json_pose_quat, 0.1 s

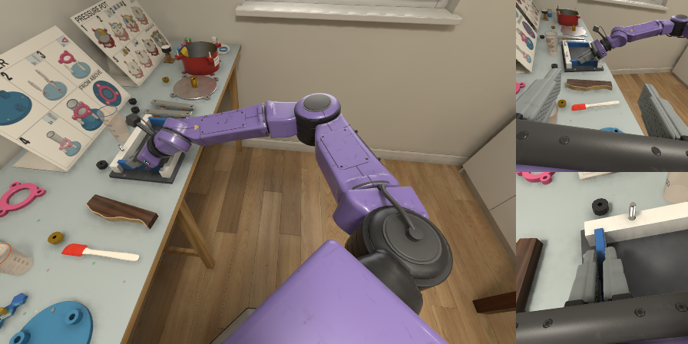R 676 -45 52, 60 56 -58, 68 -73 0, 11. L 412 342 294, 41 -89 -20, -91 -41 -2, 94. Base. Head -40 52. Camera 108 -48 545, 48 -40 -78, -64 -77 0
{"right": {"position": [0.676, -0.045, 0.052], "rotation": [0.168, -0.826, -0.324, -0.429], "gripper": 0.011}, "left": {"position": [0.412, 0.342, 0.294], "rotation": [0.336, 0.649, -0.424, 0.535], "gripper": 0.094}, "base": [0.000, 0.000, 0.000], "head": [-0.699, 0.900]}

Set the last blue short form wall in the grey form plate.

{"right": {"position": [0.676, -0.045, 0.047], "rotation": [0.168, -0.826, -0.325, -0.429], "gripper": 0.000}, "head": [-0.696, 0.900]}
